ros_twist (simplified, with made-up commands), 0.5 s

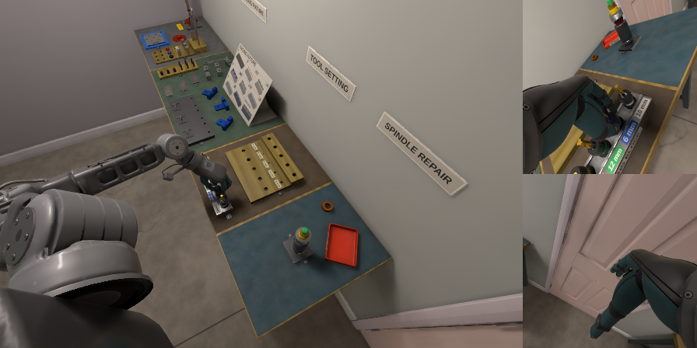R 344 -400 484, 0 0 -100, 100 0 0, 96, tips 15 -12 123, 21 106 124, 4 106 125, -13 107 122. L 245 509 67, 0 1 -100, -84 54 1, 18, tips 16 -30 124, 24 -62 125, 6 -64 125, -10 -42 56. Base. Head 63 56. Camera 192 63 782, 25 50 -83, 89 -45 0

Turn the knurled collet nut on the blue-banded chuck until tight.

right_twist: {linear: {x: 0.000, y: 0.000, z: 0.000}, angular: {x: 0.00, y: 0.00, z: 0.00}}
right_gripper: {position: 0.096}
right_thumb: {thumb_x: 0.000, thumb_y: 0.000, thumb_z: 0.000}
right_index: {index_x: 0.000, index_y: 0.000, index_z: 0.000}
right_middle: {middle_x: 0.000, middle_y: 0.000, middle_z: 0.000}
right_ring: {ring_x: 0.000, ring_y: 0.000, ring_z: 0.000}
left_twist: {linear: {x: 0.001, y: 0.000, z: 0.000}, angular: {x: -0.01, y: -0.01, z: -0.62}}
left_gripper: {position: 0.025}
left_thumb: {thumb_x: 0.001, thumb_y: 0.040, thumb_z: 0.010}
left_index: {index_x: 0.005, index_y: -0.027, index_z: 0.005}
left_middle: {middle_x: -0.001, middle_y: -0.025, middle_z: 0.007}
left_ring: {ring_x: 0.000, ring_y: -0.001, ring_z: 0.001}
cmd_vel: {linear: {x: 0.000, y: 0.000}, angular: {z: 0.000}}
head: {pan: 0.00, tilt: 0.00}
